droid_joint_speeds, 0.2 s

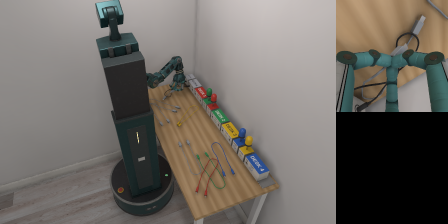R joints 64 37 70 -28 -110 -112, 268 -411 66, 10 30 -95, 80 54 26, 1, tips 0 -9 137, 5 3 136, -10 6 137. Torso joints 639. Base. Camera -1259 141 1287, 71 -23 -67, -34 -94 -4

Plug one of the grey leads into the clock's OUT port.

[0.26, -0.32, 0.71, 0.44, -0.11, 0.88, 0.97, 0.000, 0.005, -0.005, -0.005, 0.000, -0.005, 0.000, 0.000, -0.005, 0.000, 0.000, 0.000, 0.00]
